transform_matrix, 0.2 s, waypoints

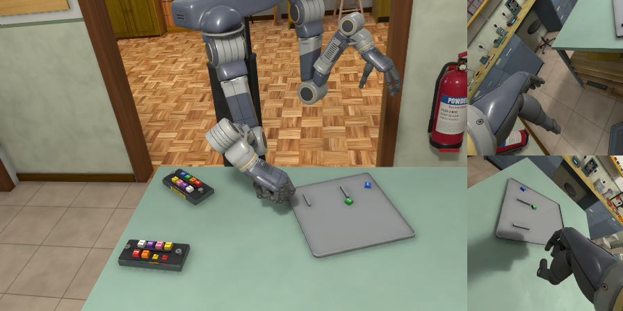R 392 -398 65, 0 -1 -100, 89 46 0, 9, tips 17 29 107, 18 65 108, 7 43 74, -10 40 66, -21 39 59. L 371 200 138, 0 0 -100, -100 0 0, 96, tips 15 12 123, 21 -106 124, 4 -106 125, -13 -107 122, -28 -104 102. Base. Camera 940 -1014 775, -62 56 -55, 72 68 -12
right matrix: -0.458 0.889 0.000 0.392 0.889 0.458 -0.010 -0.398 -0.009 -0.004 -1.000 0.065; gripper: 0.009; thumb: 0.017 0.029 0.107; index: 0.018 0.065 0.108; middle: 0.007 0.043 0.074; ring: -0.010 0.040 0.066; little: -0.021 0.039 0.059
left matrix: 0.000 -1.000 -0.001 0.371 -1.000 0.000 0.003 0.200 -0.003 0.001 -1.000 0.138; gripper: 0.096; thumb: 0.015 0.012 0.123; index: 0.021 -0.106 0.124; middle: 0.004 -0.106 0.125; ring: -0.013 -0.107 0.122; little: -0.028 -0.104 0.102
base: 0.000 0.000 0.000

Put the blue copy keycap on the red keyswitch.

right matrix: -0.710 0.704 0.008 0.421 0.704 0.710 -0.003 -0.345 -0.007 0.004 -1.000 0.065; gripper: 0.010
left matrix: 0.000 -1.000 -0.002 0.371 -1.000 0.000 0.003 0.201 -0.003 0.002 -1.000 0.138
